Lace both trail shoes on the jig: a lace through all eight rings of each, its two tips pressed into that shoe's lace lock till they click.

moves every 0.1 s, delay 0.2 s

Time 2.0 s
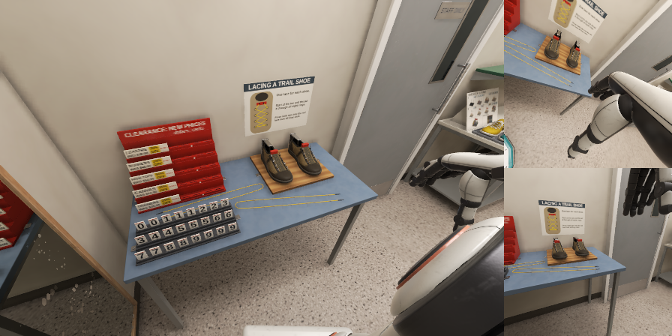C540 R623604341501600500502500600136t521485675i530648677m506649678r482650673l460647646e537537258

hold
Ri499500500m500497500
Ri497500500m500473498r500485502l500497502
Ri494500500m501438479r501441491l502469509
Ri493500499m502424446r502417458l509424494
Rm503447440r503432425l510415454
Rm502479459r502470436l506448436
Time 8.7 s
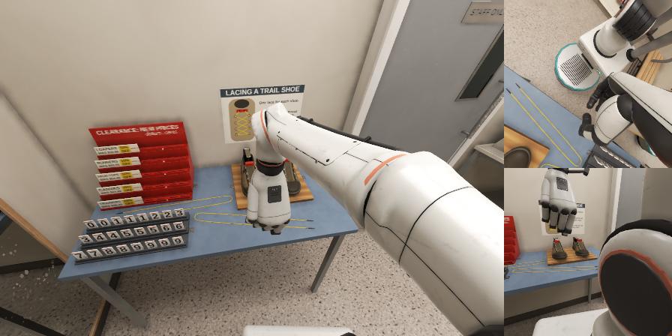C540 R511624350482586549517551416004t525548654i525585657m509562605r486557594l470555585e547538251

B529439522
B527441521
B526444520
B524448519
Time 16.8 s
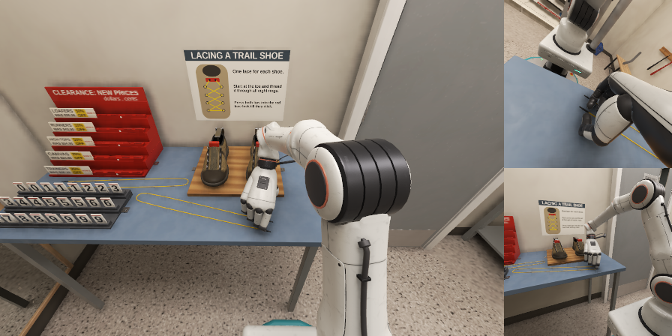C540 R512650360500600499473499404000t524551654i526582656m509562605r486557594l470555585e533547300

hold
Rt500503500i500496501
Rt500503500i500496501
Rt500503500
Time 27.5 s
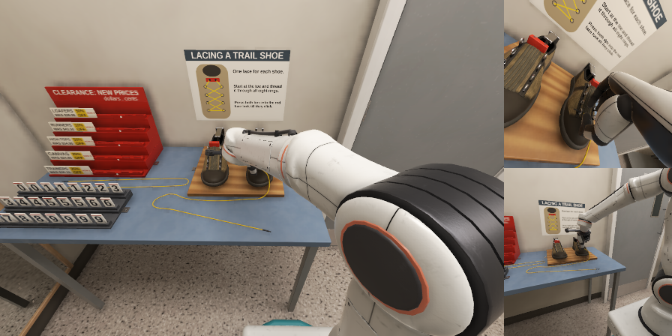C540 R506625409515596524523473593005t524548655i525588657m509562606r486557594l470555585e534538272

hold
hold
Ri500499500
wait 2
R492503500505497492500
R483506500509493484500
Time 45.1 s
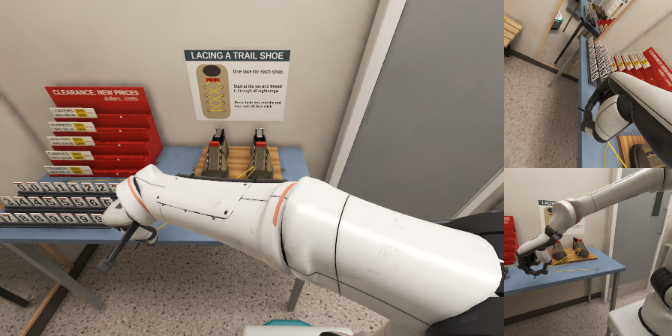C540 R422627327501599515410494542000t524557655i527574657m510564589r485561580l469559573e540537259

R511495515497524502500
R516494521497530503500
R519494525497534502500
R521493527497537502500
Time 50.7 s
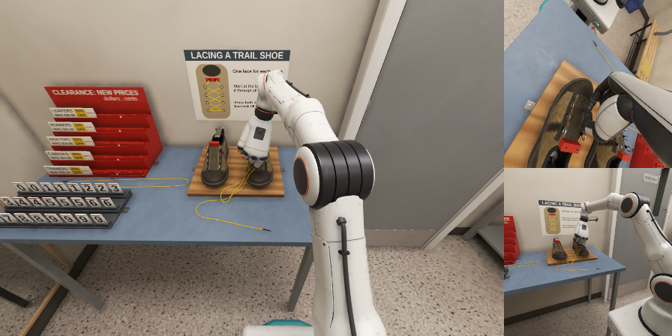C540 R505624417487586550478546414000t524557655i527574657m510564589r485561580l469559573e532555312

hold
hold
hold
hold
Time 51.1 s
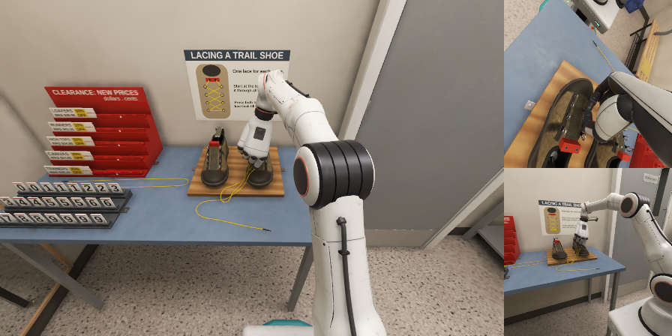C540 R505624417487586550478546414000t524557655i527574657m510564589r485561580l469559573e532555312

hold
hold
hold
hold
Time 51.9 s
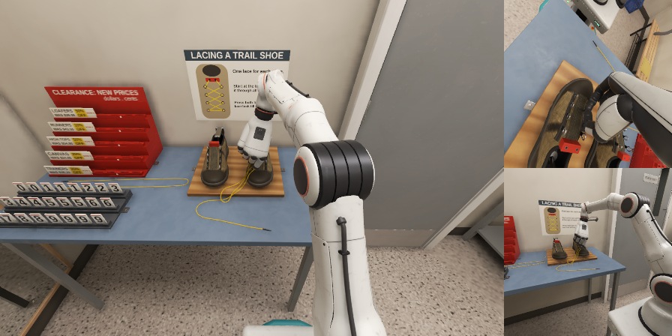C540 R505624417487586550478546414000t524557655i527574657m510564589r485561580l469559573e532555312

hold
hold
hold
hold
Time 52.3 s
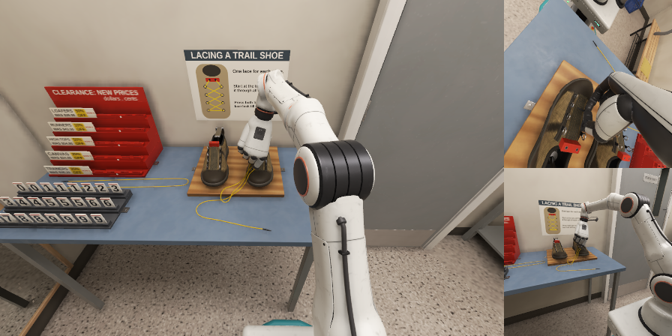C540 R505624417487586550478546414000t524557655i527574657m510564589r485561580l469559573e532555312

hold
hold
hold
hold
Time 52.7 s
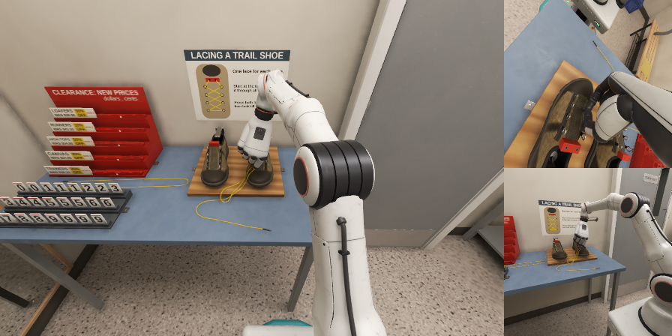C540 R505624417487586550478546414000t524557655i527574657m510564589r485561580l469559573e532555312

hold
hold
hold
hold
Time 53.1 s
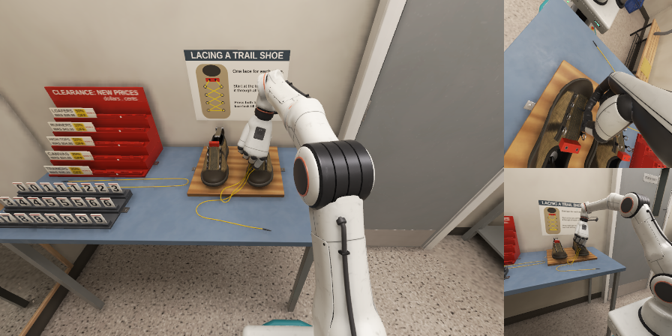C540 R505624417487586550478546414000t524557655i527574657m510564589r485561580l469559573e532555312

hold
hold
hold
hold
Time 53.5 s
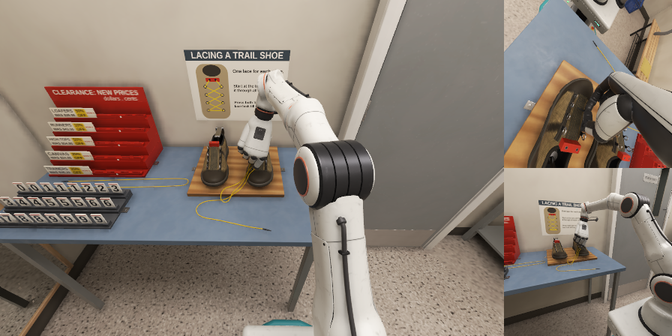C540 R505624417487586550478546414000t524557655i527574657m510564589r485561580l469559573e532555312

hold
hold
hold
R503504499
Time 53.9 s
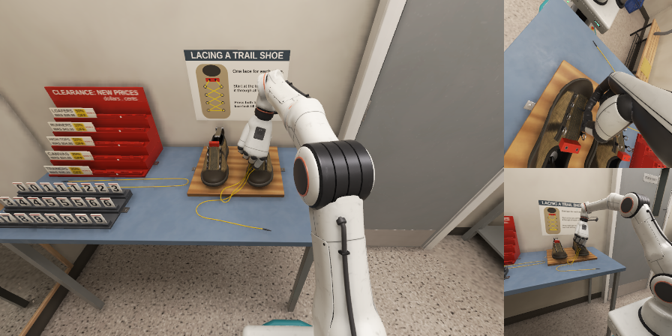C540 R505624417487586550478546414000t524557655i527574657m510564589r485561580l469559573e532555312

R505508499
R504506499
hold
hold
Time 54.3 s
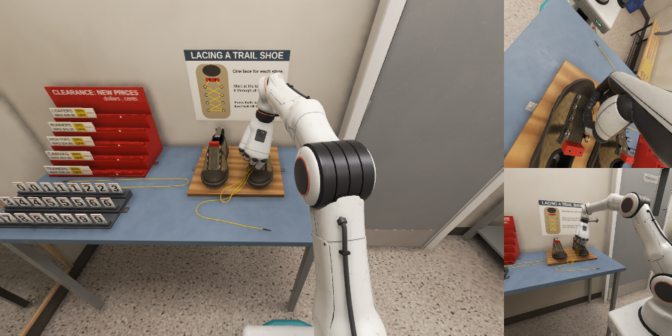C540 R506626417487586550478546414000t524557655i527574657m510564589r485561580l469559573e533555312

hold
R501499499
hold
hold
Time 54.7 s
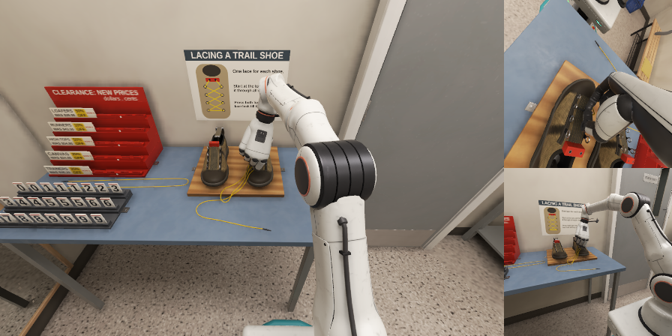C540 R506626417487586550478546414000t524557655i527574657m510564589r485561580l469559573e533555312

hold
hold
hold
R502499499
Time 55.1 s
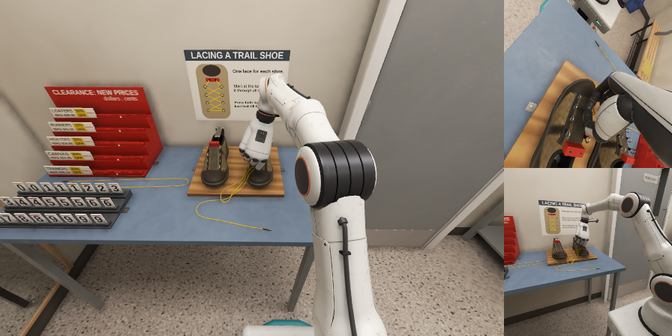C540 R506626417487586550478546414000t524557655i527574657m510564589r485561580l469559573e533555312

R503499499
R505499499
R506500499
R505500499
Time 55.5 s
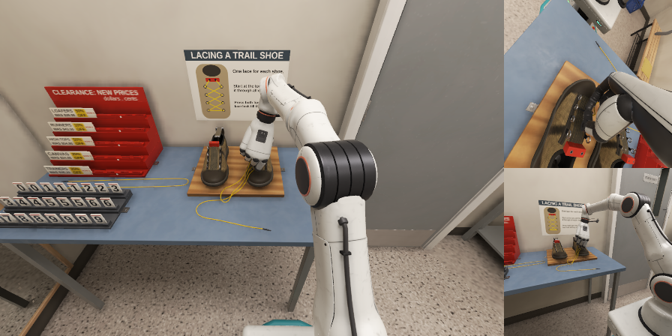C540 R507626417487586550478546414000t524557655i527574657m510564589r485561580l469559573e533555312

hold
hold
hold
hold
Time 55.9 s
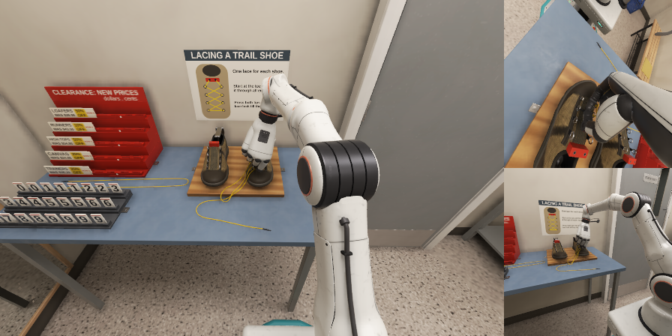C540 R508626417487586550478546414000t524557655i527574657m510564589r485561580l469559573e533555312

hold
R504500499
R508501499
R507500499
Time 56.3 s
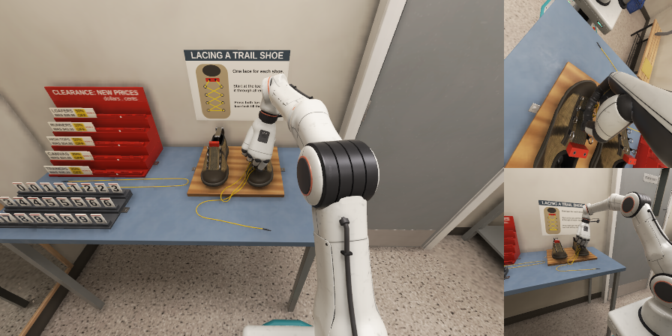C540 R509627417487586550478546414000t524557655i527574657m510564589r485561580l469559573e534555312

hold
hold
hold
R505500499
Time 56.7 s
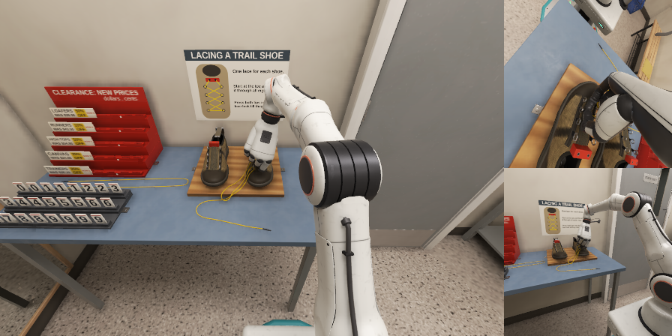C540 R510627417487586550478546414000t524557655i527574657m510564589r485561580l469559573e534555312

R508500499
R507499499
hold
hold
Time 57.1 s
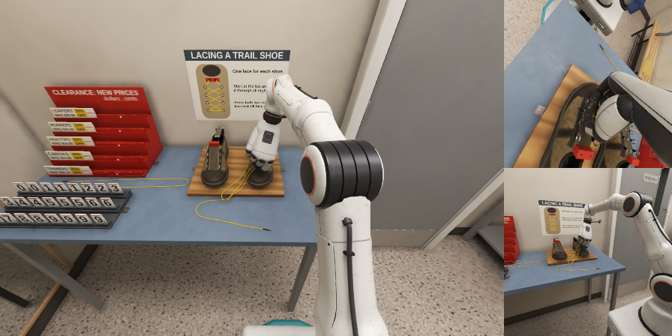C540 R512627417486586550478546414000t524558655i526574657m510564589r485561580l469559573e535554311

hold
hold
Rt503518489i504483488m500500501r500500501
Rt502508494i502493494m499500503r500498506l500500503
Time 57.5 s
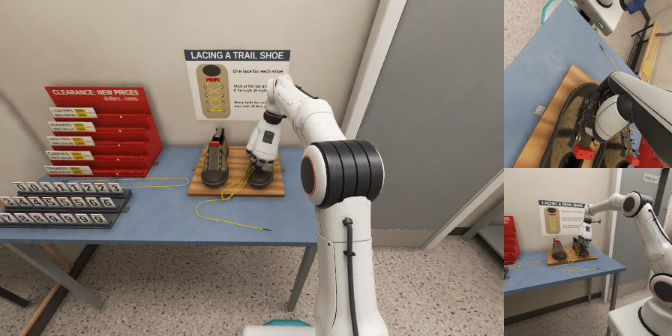C540 R512627417487586550478546414000t524558655i526574657m510564589r485561580l469559573e535555311

Rt501495499i500506498m499499508r500496512l502496507
Rt501491501i499510500m500498509r500498507l501498506
Rt501489501i498511501
Rt501490501i498509501m500500503r500500503l500500502
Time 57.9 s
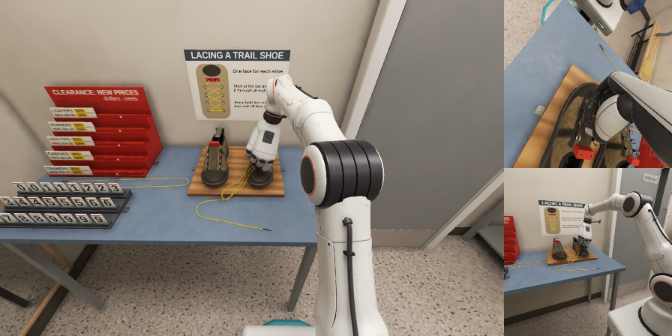C540 R512627417487586550478546414000t524555654i527579655m509563597r486558589l470556579e535555311

Ri499506500m500500503r500500503l500500502
Rt501494501m500500503r500500503l500500502
R501498499t502495502m500500503r500499502l501500502
R499492497t501500501i500499500m499500504l501499503
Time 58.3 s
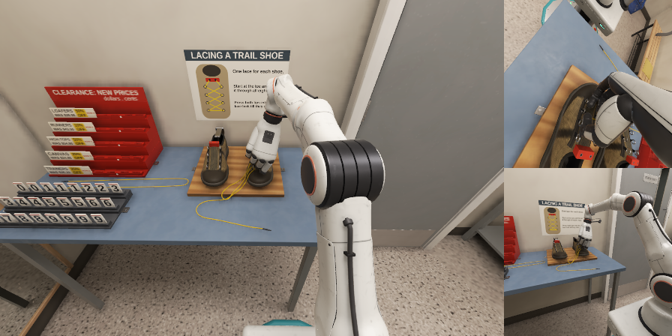C540 R512627416487586550478546414005t523549653i525588656m509562601r486558592l469557581e535554311

R496489496t501506499i501495498m499500500r500500498l501499500
R493488495t501512496i502491496m500500496r500500496l501500497
R494492496t501513495i502488495r500500496
Rt499496502i499502502m500500504r500500503l500499503
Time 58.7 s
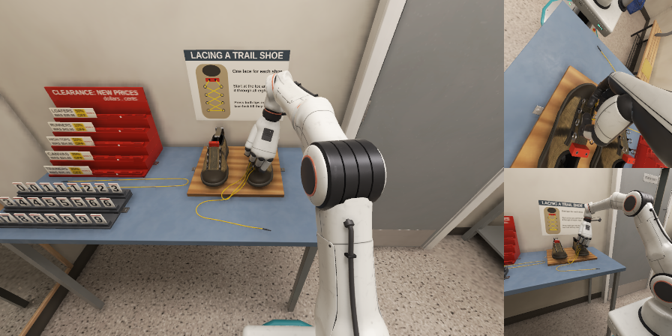C540 R510623415487586550478546414000t525553653i526584654m509562601r486557591l470556582e534554310

R501499499i499505504m500499505r500500503l500499503
Rm500500503r500500503
Rm500500502l501500501
hold
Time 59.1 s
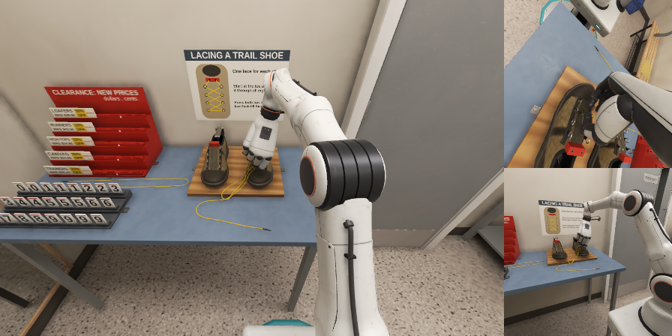C540 R510622415487586550478546414002t524549654i526585657m509561604r486557593l469555583e534553310

hold
R501502501494499493500
R502506504488497486500
R501510506487497486500
R501510505490498489500
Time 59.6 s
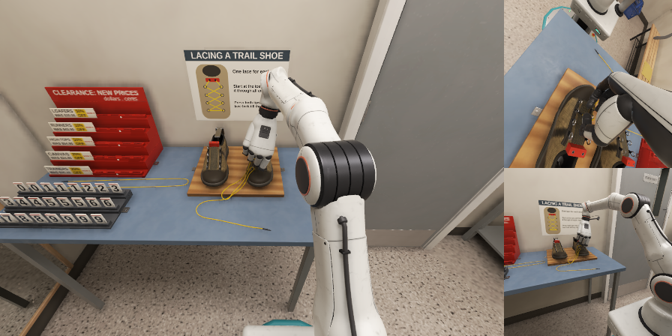C540 R511623415494591542484541410003t524549655i526585657m509561606r486557594l470555584e531560318

R500509504495499493500
R500509504498500497500
R501506502
hold
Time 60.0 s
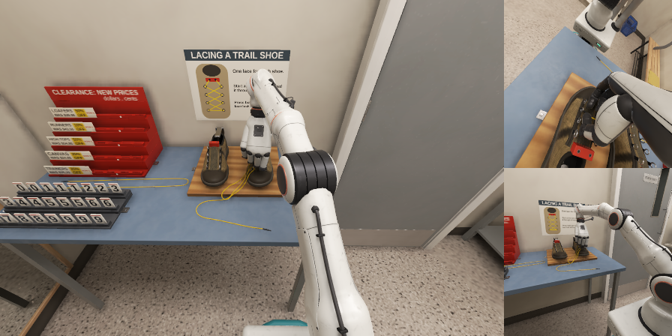C540 R511628417503594533490533406003t524549655i526585657m509561606r486557594l470555584e527571327

hold
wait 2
Rt500505500i500496500
Rt500506500i500495500
Ri500495500
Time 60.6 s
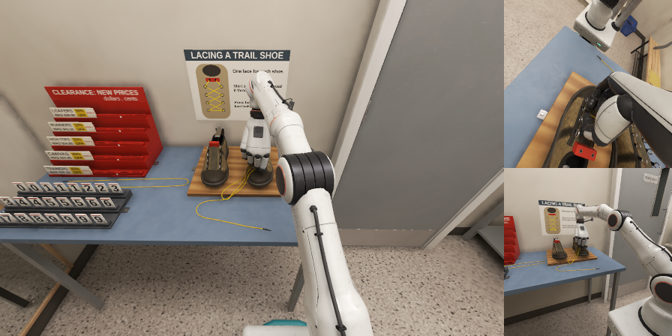C540 R511629417503594533490533406002t524550655i526585657m509561606r486557594l470555584e527571328

Rt500503500i500495500
Rt500503500i500495500
Rt500503500i501494500
Rt500504500
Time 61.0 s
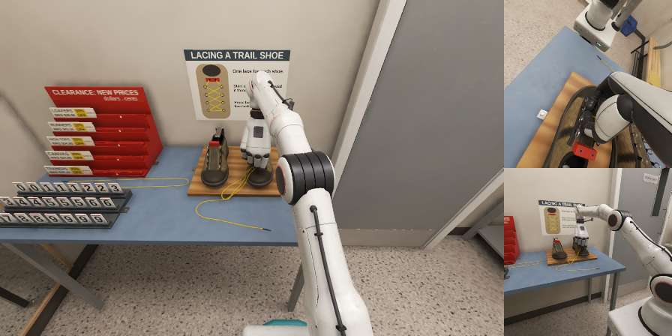C540 R511629417503594533490533406000t524555655i526578657m509561606r486557594l470555584e527571328

Rt500501499i500498498m500501500
Rt502508495i502491494m500501497r500501497l500501498
Rt502515491i503485490m500499495r500500496l501500496
Rt503518490i504482489m500500495r500500496l501501496
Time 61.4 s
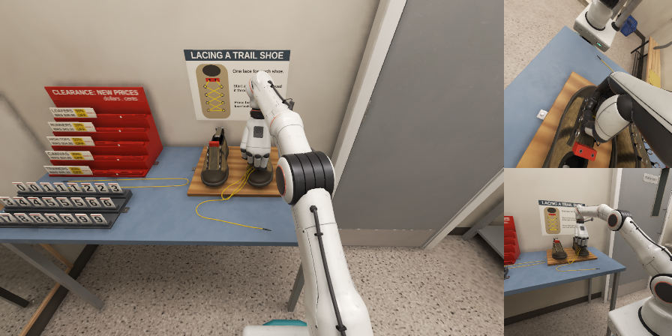C540 R511629417503594533490533406000t524557654i527576656m509562605r486557593l470555584e527571328

Rt502515492i502485491m500500495r500500496l501501496
Rt502516491i502484490m500500495r500500496l501501496
Rt503516491m500500496r500501496
Rt503517491i503483490m500500496r500501496l500501497
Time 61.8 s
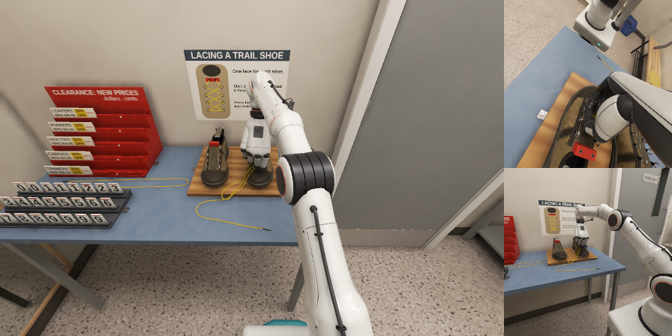C540 R511628417504594533489533406000t524558654i527575656m509562598r486557587l470557578e527571328

Rt503517490m500500496r500501496l500501497
Rm500500496r500501496l500501497
R501499499t503517490i503482489m500501496
R501497498r499502498l500501498
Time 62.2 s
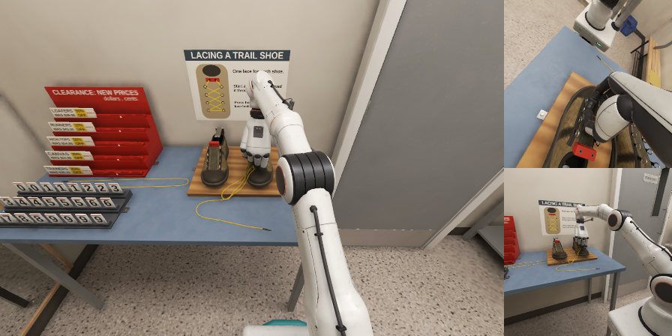C540 R511628417504594533489533406000t524559654i527575656m509562592r486558582l470558574e527571328

R501495497501500501500
R502496497506499504500m500501499r499502498l500501499
R504498497510498508500
R504498496513498511500
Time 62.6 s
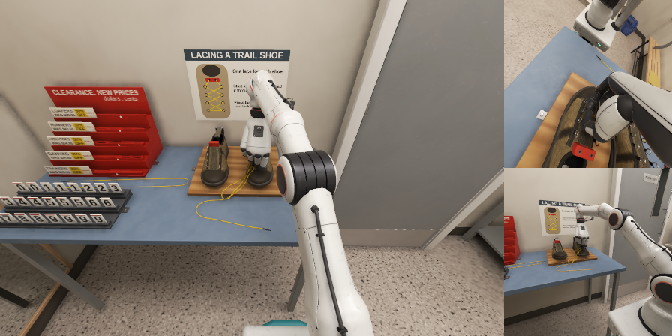C540 R511628417501593536489536407000t524558654i527575656m509563590r486560580l469559572e529567324

R504498496513498511500
R503498496508498507500
R502499498503499503500
hold
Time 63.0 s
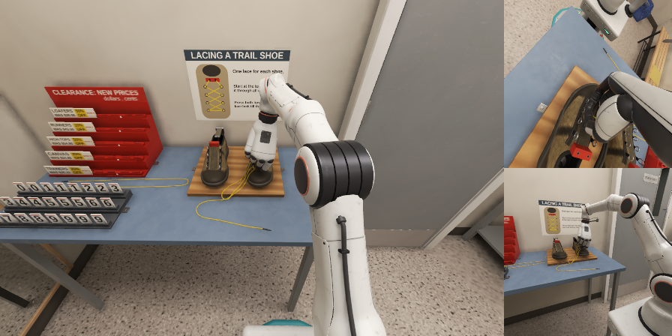C540 R512627417488586550486549414000t524558654i527575656m509564589r486560580l469559572e533555312

hold
Rt503512493i502489493
Rt501503499i501497499
Rt500499500i500501500
Rt500498500i500502500
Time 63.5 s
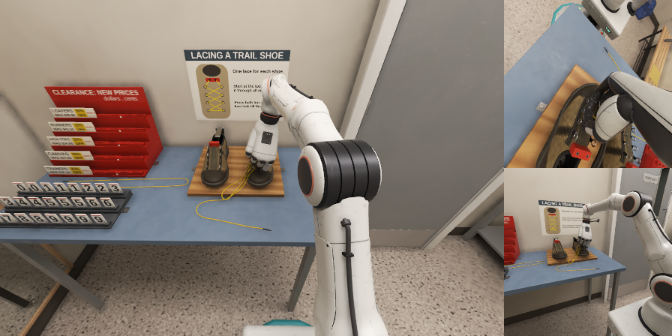C540 R512627417487585551486549414000t524558654i526575656m509564589r486560580l469559572e534554311

Rt500498500i500503500
Rt500497500i500503500
Rt500493500i499509500m500500503r500499502l500499502
Rt500493500i498511500m500499508r501496505l501496504
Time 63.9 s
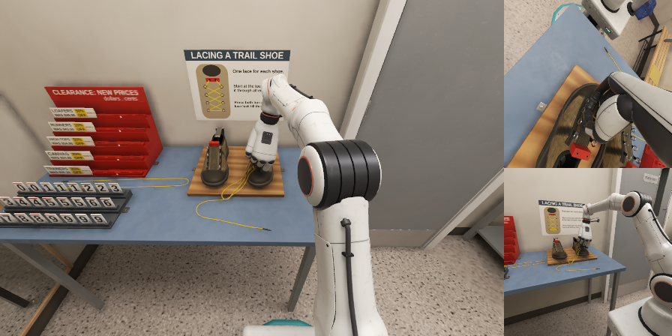C540 R512627417487585551486549414000t524556654i527576656m509564589r486560580l469559572e534554311

Rt501495500i498511501m500499508r500498508l500499506
Ri499508501m500501507l501499504
R501497498i499505501m499502505r500500503l500501505
R499492497i499502501m500500503r500500503
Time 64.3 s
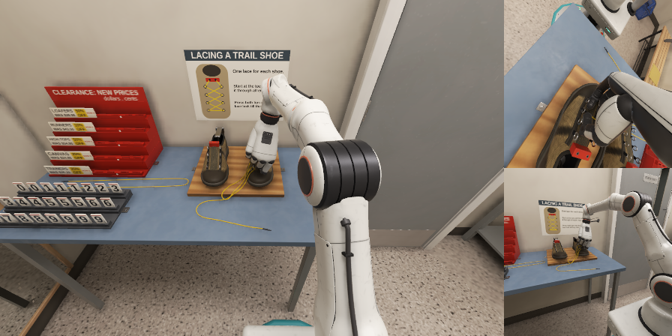C540 R512627417487585551486549414004t524549654i525586656m509562597r486557586l469557577e534554311

R497488495t501501500i500501500m500498506r500500506l501499506
R494488495t501504499i501495498m500498503r500500503l501498502
R494490496t501507497i502491496m500499497r500501498l501500498
R496494498t499498500i500497500m500500501r500500502l500499501
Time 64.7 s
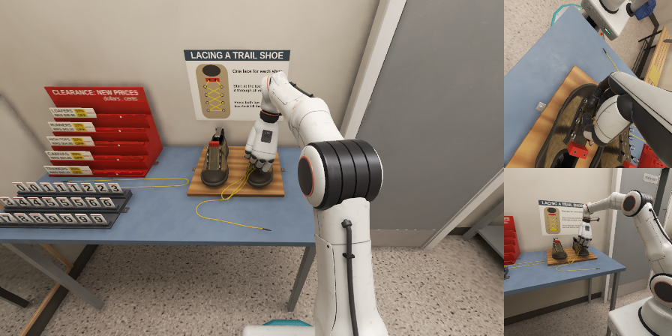C540 R511624416487585551486549414005t525549654i525590657m509562603r486557592l469556583e533553310

Rt499498501r500500502
R501500499t499495502r500499503
Rt500499500i500499500l501500500
Rt500499500i500498500r500500501l501500500
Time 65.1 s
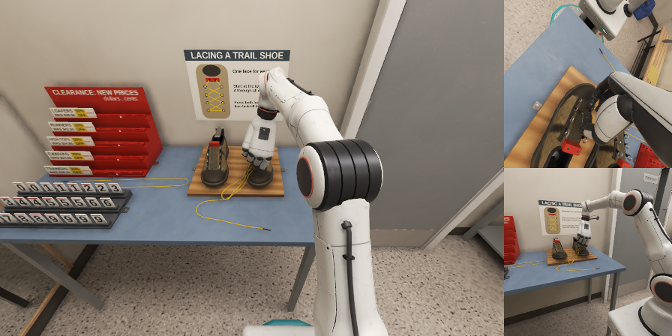C540 R509622415487585551486549414002t525550654i525586656m509561604r486557593l469555584e533553309

hold
Rt500499501
hold
R501500500498498498500
R502504502494493492500
R501508504492489487500
